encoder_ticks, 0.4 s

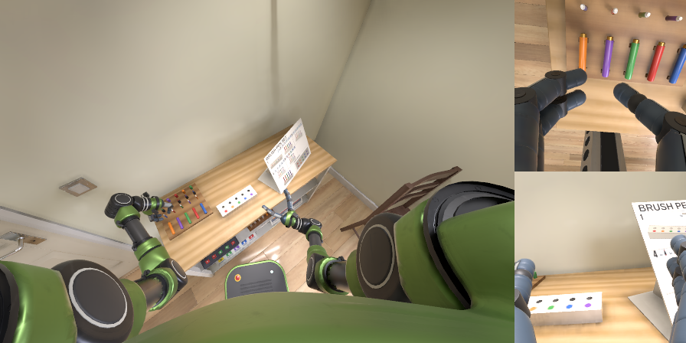R joints 27 -4 51 94 -102 -52, 444 -162 186, 85 45 26, 47 -88 0, 126, tips 0 -75 146, 12 74 147, -12 74 147. L joints 36 6 91 40 -100 88, 455 407 176, 0 0 -100, 47 -88 0, 26, tips 0 22 145, 12 -21 147, -12 -21 147. Torso joints 825. Base. Camera 101 -11 1018, 54 -8 -84, -15 -99 0
2354,1998,2627,3123,886,1454,126,0,-75,146,12,74,147,-12,74,147,2460,2117,3078,2507,910,3049,26,0,22,145,12,-21,147,-12,-21,147,825,0,0,2048

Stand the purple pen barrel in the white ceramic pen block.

2353,1999,2625,3123,886,1453,126,0,-75,146,12,74,147,-12,74,147,2460,2117,3077,2507,911,3049,26,0,22,145,12,-21,146,-12,-21,146,806,0,0,2048
